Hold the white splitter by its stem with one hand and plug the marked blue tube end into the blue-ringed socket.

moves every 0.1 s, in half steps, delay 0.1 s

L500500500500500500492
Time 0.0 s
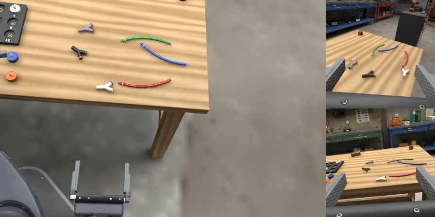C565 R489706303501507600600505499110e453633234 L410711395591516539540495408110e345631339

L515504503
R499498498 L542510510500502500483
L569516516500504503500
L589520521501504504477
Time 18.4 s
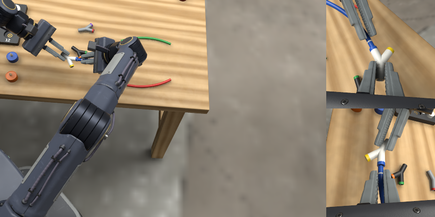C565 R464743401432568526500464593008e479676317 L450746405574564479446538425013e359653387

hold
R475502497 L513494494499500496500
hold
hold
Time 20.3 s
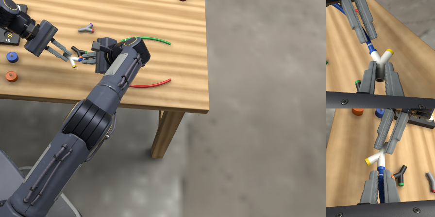C565 R465743401428565525499464593008e480679318 L452745404576560478447539425013e360654388

R502500499501494514500 L500502500499506486500
R500502497501494514500 L499502498500506487500
R500500497502496512500 L499500498500506487500
R499500496500496510500 L500500497501504489500
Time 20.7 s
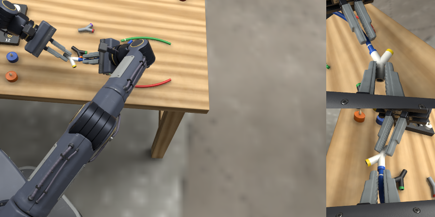C565 R466743402421557522499464593008e482686320 L452746404581553474448544427013e357658392

R497500497501496507500 L500500497500504490500
R497500497501498504500
hold
R497500497
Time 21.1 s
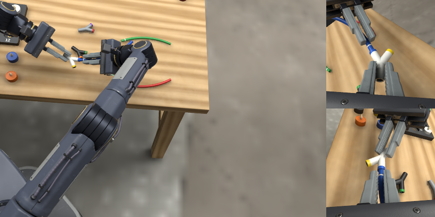C565 R466744402418553520499463593008e483691321 L452747405583548472449547428013e355662395

hold
hold
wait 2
R499500498501496507500
R499502498500494513500
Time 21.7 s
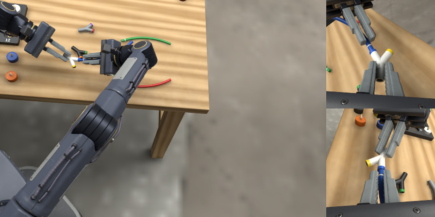C565 R466743402417553520499463593008e483691321 L452747405583549472449547428013e355662394

R496502498500494510500
R493500498499496506500
R493498498
R493500498501500502500
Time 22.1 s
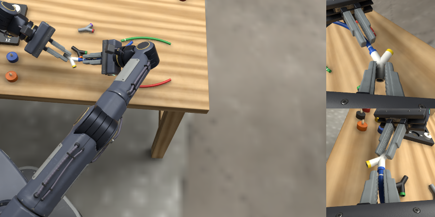C565 R465744402414547517498463593008e483698323 L452746405583548473449547428013e355662394

R493500498
hold
hold
R486500498
R476502499
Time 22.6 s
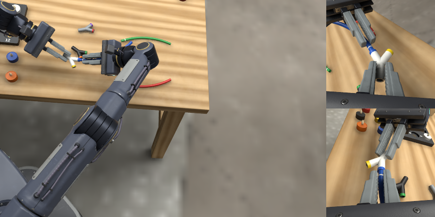C565 R465744402413547517499463593008e483698323 L452747405583549472449547428013e355662394

R469502499
R464502500
L512496496
hold
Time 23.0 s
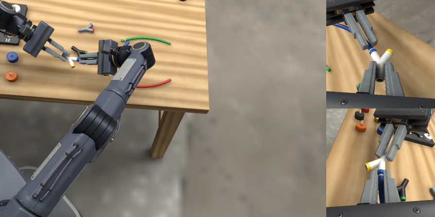C565 R462745402414548518499463593008e482695322 L451747405583549472448546428013e355661394

hold
hold
R495498497
R499496496
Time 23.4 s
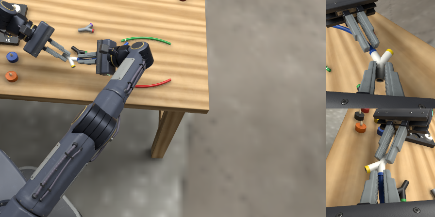C565 R461745402414548518499463593008e482694322 L451747405583549472448546428013e355661394

R505496496
R506496495
R505498496
hold
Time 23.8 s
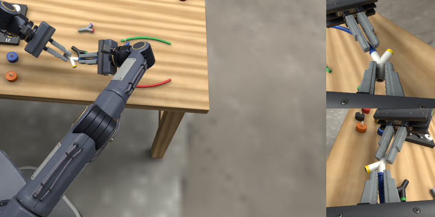C565 R462744402413547517499463593008e482696323 L452746405583548472449547428013e355662394

hold
R502496496500500500525
hold
hold
hold
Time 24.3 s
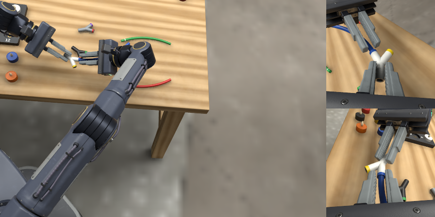C565 R463744402413547517498463593021e482696323 L452746405583548472449547428013e355662395

hold
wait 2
R508494494
R520486489 L499500496
R530480486 L500506490494498502500
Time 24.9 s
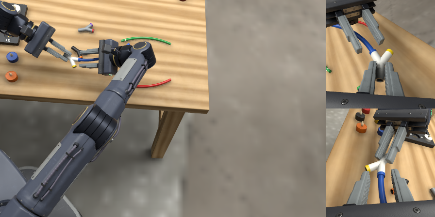C565 R463744402413547517498463593033e482696323 L452746405583548472449547428013e355662395

R532474482 L499514486488498507500
R534468475 L499522483482496512500
R533460468 L499526483478494515500
R524456460 L499526483474492516500
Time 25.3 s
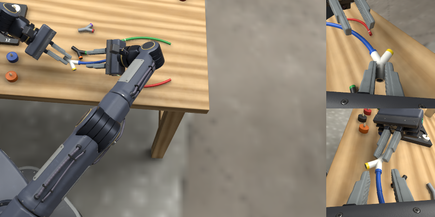C565 R470739399413547517499463593033e485695321 L452749403581550470448538424013e357662395

R516454456 L497528484471492518500
R508460455 L497528484473494517500
R501464456 L499530486478494515500
R494470461 L500532490486496508500
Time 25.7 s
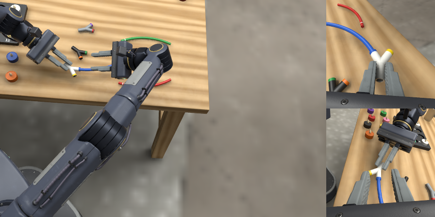C565 R474730391413547518499463593033e488684314 L452756400577553464449516415013e362664397

R492476468 L501532494494498505500
R495486481 L499526496
R498494491 L500514497
L499504498
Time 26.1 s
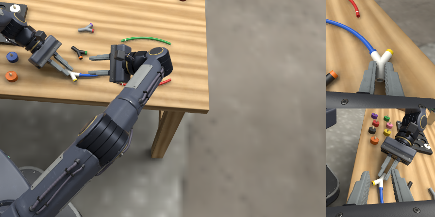C565 R473726385413547517499463593033e489676308 L452762398575553461450508414013e365668400

L499500498
hold
hold
L500500497500500500517
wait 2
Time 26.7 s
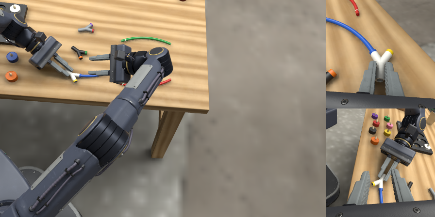C565 R473726385413547517498463593033e489676308 L452763398576553462450509414013e364669400

L499498498
hold
hold
L499484498
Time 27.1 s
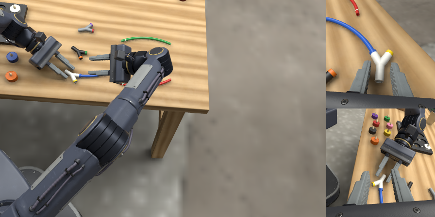C565 R473726385413547517498463593033e489676308 L452763399575553462450508414030e364669400

L494460499
L485436504
L472418513
L463416517
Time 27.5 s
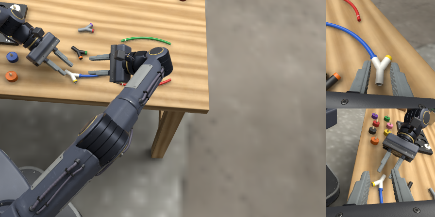C565 R473726385413547517498463593033e489676308 L451756399575553462450508414030e363664397

L460428517
L467448513
L483474508
hold
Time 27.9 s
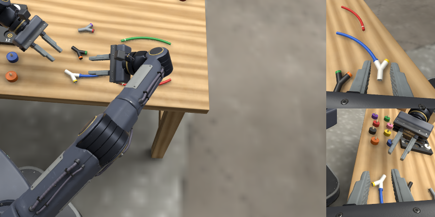C565 R473726385413547517498463593033e489676308 L443741403575553462450509414030e358654388

L500498497
hold
hold
hold
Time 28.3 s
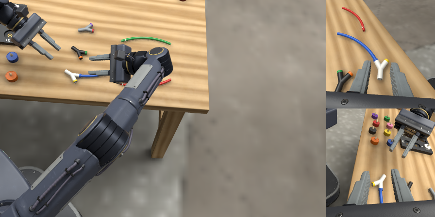C565 R473726385413547517498463593033e489676308 L442740403575553461450508414030e358653388

hold
hold
hold
hold
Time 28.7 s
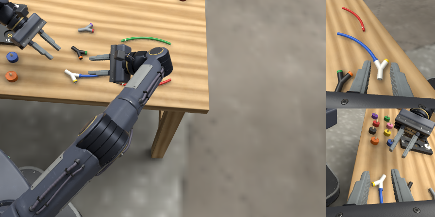C565 R473726385413547517498463593033e489676308 L442740403575553462450508414030e358653388

hold
hold
hold
hold
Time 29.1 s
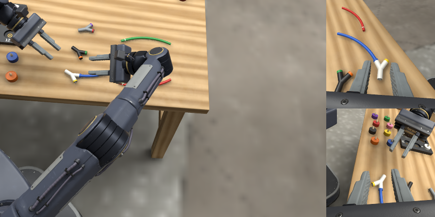C565 R473726385413547517498463593033e489676308 L442740403575553462450508414030e358653388

done
